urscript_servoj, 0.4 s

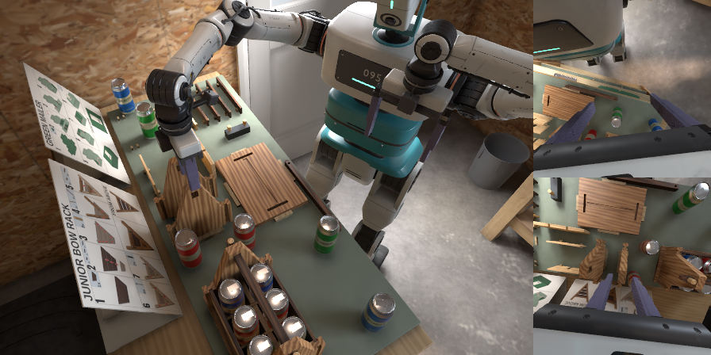R joints 118 15 -124 43 -53 94 -135, 607 -214 277, 0 0 -100, 40 91 0, 44. L joints 138 41 -93 122 -45 94 -98, 273 137 334, 0 0 -100, 0 100 0, 128. Torso joints 388. Base. Camera 945 258 967, -50 -37 -78, -60 80 0
servoj([2.0607, 0.2597, -2.1728, 0.7487, -0.9234, 1.6367, -2.3624]) # right
rq_move(167) # right
servoj([2.4023, 0.7182, -1.6283, 2.1351, -0.7806, 1.6492, -1.7082]) # left
rq_move(0) # left
set_torso([0.388])
set_base([0.000, 0.000, 0.0000])

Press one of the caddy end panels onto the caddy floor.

servoj([2.0519, 0.2718, -2.1738, 0.7762, -0.9300, 1.6125, -2.3515]) # right
servoj([2.4018, 0.7169, -1.6286, 2.1339, -0.7809, 1.6493, -1.7084]) # left
set_base([0.000, 0.000, 0.0002])
